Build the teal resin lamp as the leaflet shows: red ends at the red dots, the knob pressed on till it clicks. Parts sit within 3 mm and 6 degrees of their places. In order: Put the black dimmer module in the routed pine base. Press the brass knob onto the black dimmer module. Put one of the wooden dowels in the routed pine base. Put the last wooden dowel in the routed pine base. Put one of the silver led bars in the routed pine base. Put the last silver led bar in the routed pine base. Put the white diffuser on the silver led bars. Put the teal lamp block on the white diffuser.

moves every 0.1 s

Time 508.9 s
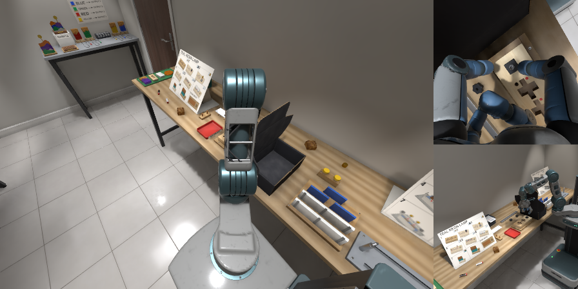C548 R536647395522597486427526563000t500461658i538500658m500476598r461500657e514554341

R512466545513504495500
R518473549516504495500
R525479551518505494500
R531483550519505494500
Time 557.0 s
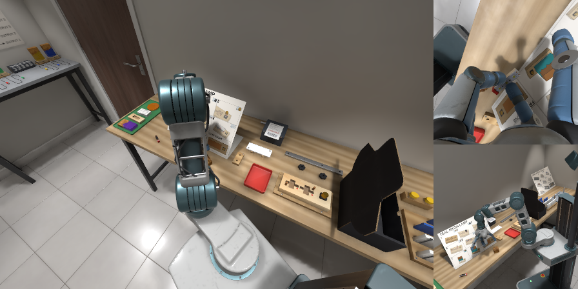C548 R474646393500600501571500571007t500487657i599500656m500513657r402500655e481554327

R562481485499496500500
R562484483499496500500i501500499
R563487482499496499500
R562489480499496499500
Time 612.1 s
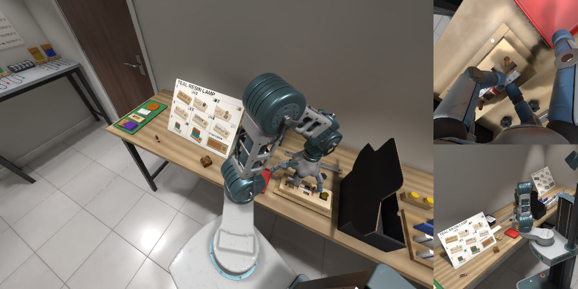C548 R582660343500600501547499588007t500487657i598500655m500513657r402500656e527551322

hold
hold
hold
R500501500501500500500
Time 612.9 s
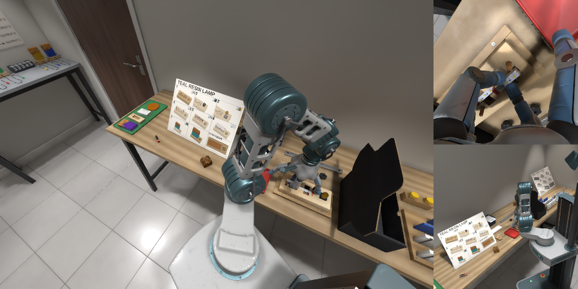C548 R582662342501600503547496588007t500487657i598500655m500513657r402500656e528551322

R500505500
R499505500
R499505500
hold
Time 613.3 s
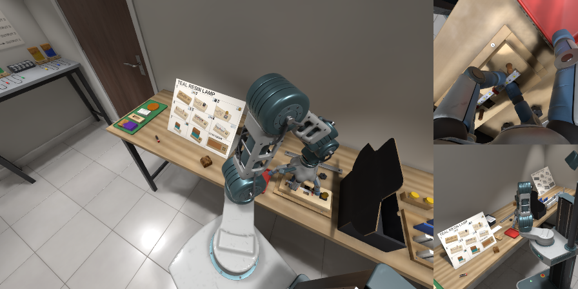C548 R581664342501600504547496588007t500487657i598500655m500513657r402500656e529552322

R500501500
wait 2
Rt500496499i505500498m500503500r494500497
Rr493500496
Rt500496499i504500498r493500496
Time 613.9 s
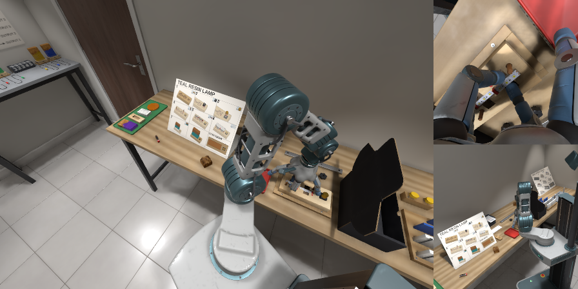C548 R581664342501600503547496588011t500484656i602500654m500514657r398500654e529552322

Rt500496500m500503500
Rt500498501i501500499r499500500
Rt500498502r501500501
Rt500502501i500500499r502500501
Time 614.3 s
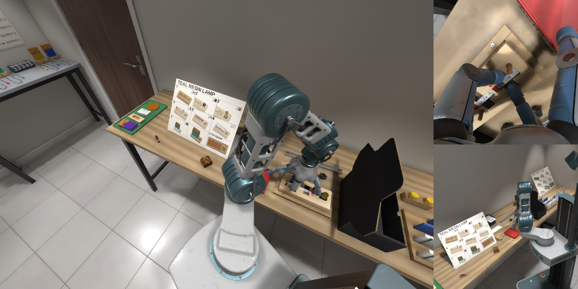C548 R581664342501600504547496588015t500483656i603500653m500517657r397500653e529552322

Rt500503501i499500500r503500501
Rt500502501r501500500
Rt500500501
Rt500498500m500500501r499500500
Rr499500500
R500499500t500497499
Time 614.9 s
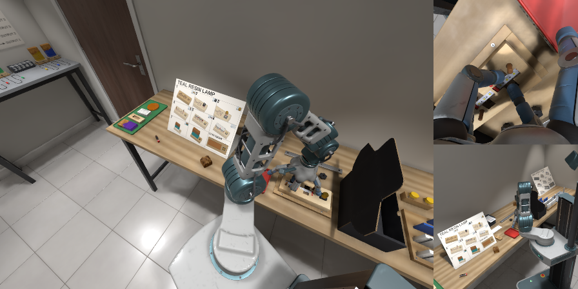C548 R581664342501600504547496588013t500484657i602500653m500516658r398500654e529552322

R500494500t500497500
R500488500t500497500
R500482500t500499500
R500482500t500501500m500501499
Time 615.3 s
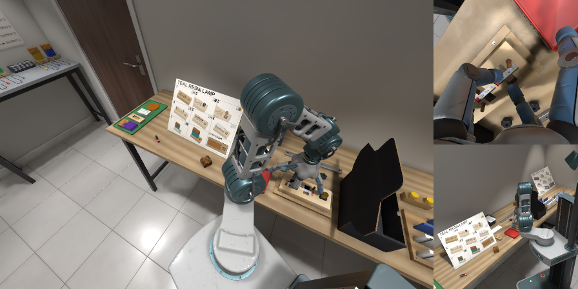C548 R581658342501600504547496588017t500481657i602500653m500517658r398500653e526551321

R500490500t500501501
hold
hold
R500500500t500489499i489500505m500490497r507500503
Rt500487500i490500504m500486493r505500502
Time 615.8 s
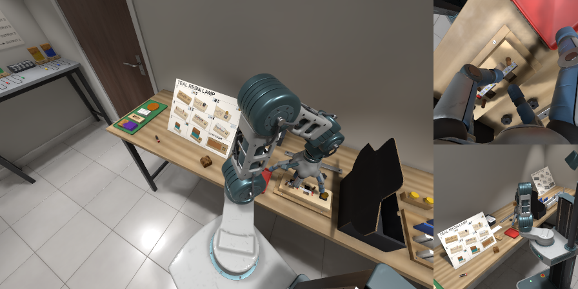C548 R581657342501600504547496588017t500480658i601500654m500516657r399500654e524551321

Rt500472507i484500506m500486493r516500507
Rt500472505i484500506m500486491r516500506
Rt500471503i484500505m500487491r516500506
Rt500470499i483500504m500487490r517500505
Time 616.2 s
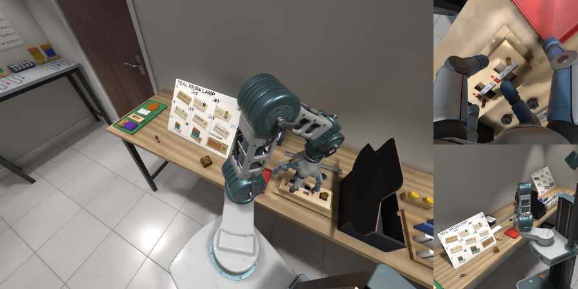C548 R581657342501600504547496588031t500451663i584500660m500500649r413500660e524551321

Rt500471497i483500503m500488490r516500504
Rt500471494i485500502m500489489
Rt500471491i488500501m500489489r508500501
Rt500472488i491500500m500490489r505500500
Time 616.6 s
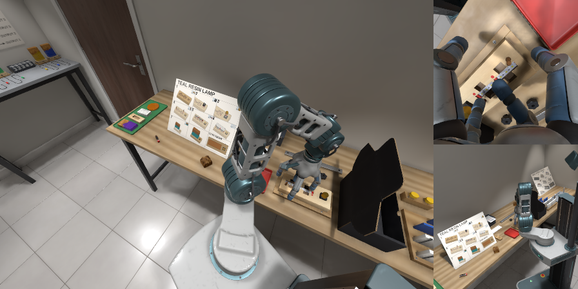C548 R581657342501600504547496588057t500409657i564500664m500485635r430500665e524551321

Rt500473485i493500499m500493490r504500500
Rt500476484i494500499r505500500
R500498500i494500499m500498494r505500499
R499491501i494500499m500498494
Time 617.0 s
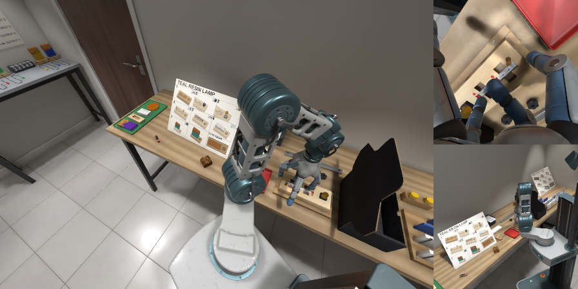C548 R581657342501600504547496588081t500378639i556500663m500478625r436500664e524551321

R496483502500499500500i494500499m500499494r504500499
R488477506499494499500i495500498m500499494r506500499
R481476511499487498500i495500498m500499495r506500499
R474481517498479498500i495500498m500499495r506500499
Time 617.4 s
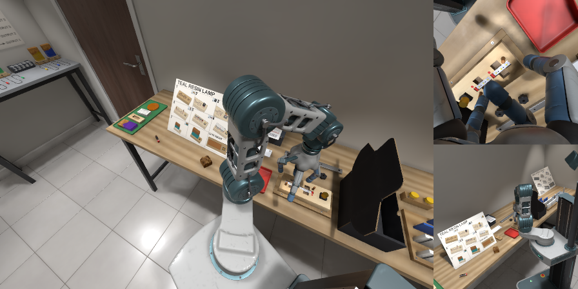C548 R577648344502600503538496592082t500376638i549500661m500476618r442500663e515551318

R470487521497474498500i495500498m500499495r506500499
R470493523496472498500i495500498m500499495r506500499
R472498523496471497500i495500498m500500495r505500498
R476501525496470497500i496500498m500500495r505500498
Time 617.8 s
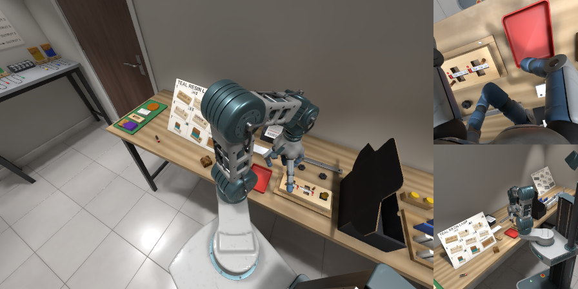C548 R564644354506600500498501600081t500376638i544500659m500475612r449500662e506551315

R478503526496470498500m500500495r505500498
R481504527495470498500m500500495r505500498
R485505528496470497500m500500495r505500498
R488507530496471497500m500500495r505500498
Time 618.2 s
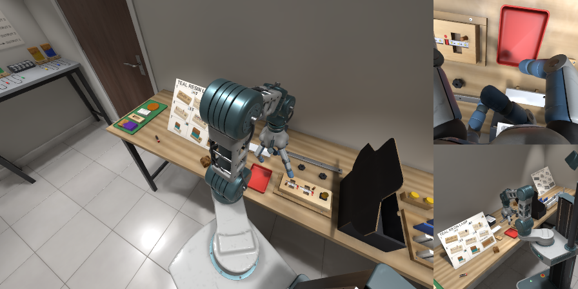C548 R556646365511599497454508588081t500376638i541500657m500475606r455500659e507551317

R490509531495471498500m500501495r504500498
R493510533495470498500m500501495
R495511534496471497500m500501495
R498513535496471497500
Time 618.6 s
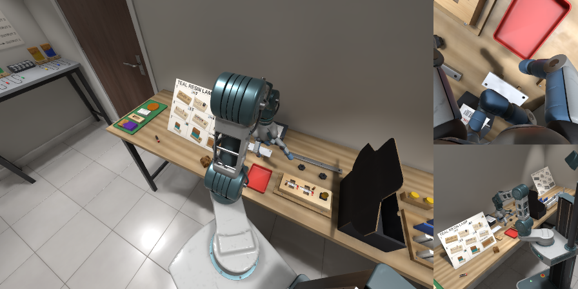C548 R553650379516599495421516559082t500376638i541500657m500476600r459500657e511552328

R501515536495472498500
R504517534496476498500
R504518530497481498500
R503518521498488499500
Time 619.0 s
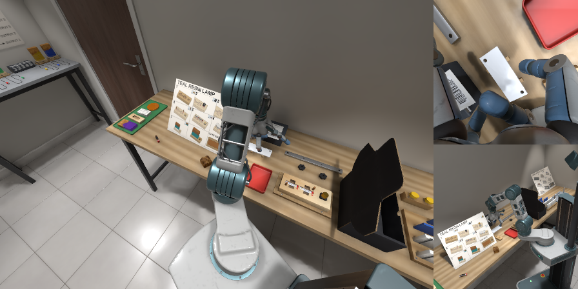C548 R554657394521598495406522525082t500376638i541500657m500477598r459500657e516555342

R503516512500494499500
R503509504
R500502500501500500500
hold
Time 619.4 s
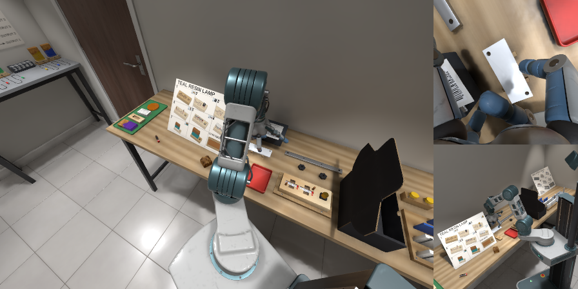C548 R554661397522597495405523520082t500376638i541500657m500477598r459500657e517557346

R500500500
R501501500
R501506500
R501512499
